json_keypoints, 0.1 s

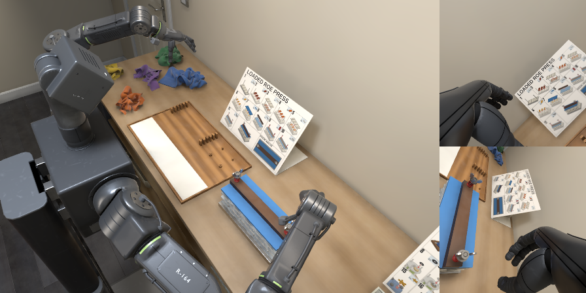R 513 -360 294, 22 -11 -97, 59 81 4, 23, tips 12 21 105, 20 57 105, 5 57 105, -8 34 56, -17 33 50. L 512 345 452, 20 -2 -98, -98 9 -20, 81, tips 13 10 103, 18 -89 104, 3 -90 105, -11 -90 102, -24 -88 86. Base. Camera 21 -649 1082, 39 58 -71, 83 -55 0
{"right": {"points": [486.9, -346.7, 410.5, 500.1, -378.0, 293.4, 525.5, -342.7, 294.9], "thumb": [12.5, 21.3, 104.7], "index": [19.6, 57.4, 105.0], "middle": [5.2, 57.4, 105.1], "ring": [-8.3, 33.8, 55.8], "little": [-17.4, 32.7, 50.3]}, "left": {"points": [488.6, 347.6, 569.8, 463.0, 349.8, 442.3, 561.2, 340.3, 462.1], "thumb": [12.6, 10.3, 103.3], "index": [17.7, -89.0, 104.3], "middle": [3.3, -89.5, 105.2], "ring": [-10.5, -90.1, 102.1], "little": [-23.7, -87.9, 85.7]}, "base": [0.0, 0.0, 0.000]}

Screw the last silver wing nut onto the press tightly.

{"right": {"points": [501.5, -317.9, 354.7, 492.0, -337.3, 234.6, 516.5, -301.3, 234.8], "thumb": [12.4, 21.3, 104.8], "index": [19.6, 58.1, 105.2], "middle": [5.2, 57.5, 105.1], "ring": [-8.3, 33.8, 56.4], "little": [-17.1, 32.7, 50.3]}, "left": {"points": [488.6, 348.2, 569.7, 462.9, 350.3, 442.1, 561.1, 340.8, 461.9]}, "base": [0.0, -0.2, 0.000]}
